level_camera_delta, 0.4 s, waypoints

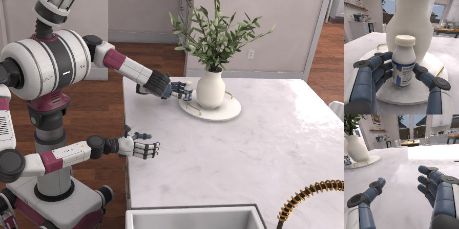R -7 932 1360, 92 9 38, 37 2 -93, 69, tips 0 -44 145, 23 43 147, 0 42 146, -23 43 147. L 158 962 1897, 99 8 6, 6 -1 -100, 34, tips 0 29 144, 23 -25 146, 0 -23 146, -23 -23 146. Camera 1032, 4 50 86, 100 -8 0

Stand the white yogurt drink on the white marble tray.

R500500500500500500501t500499500i500500500m500500500r500500500 L501512500500500500485t500482495i500510498m500509498r500509498
